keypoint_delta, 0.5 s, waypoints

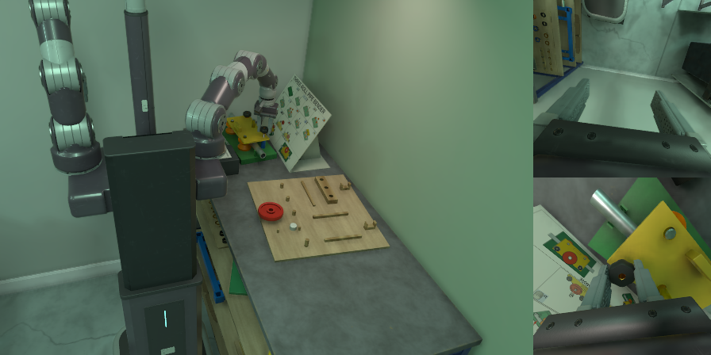R 69 959 1715, 1 100 0, -98 1 22, 36. L -612 715 1395, 0 100 0, -95 0 -32, 94. Base. Camera 1082, 5 58 81, 100 -8 0

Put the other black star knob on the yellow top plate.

R500513499464500507534499492 L500500500 B500500500
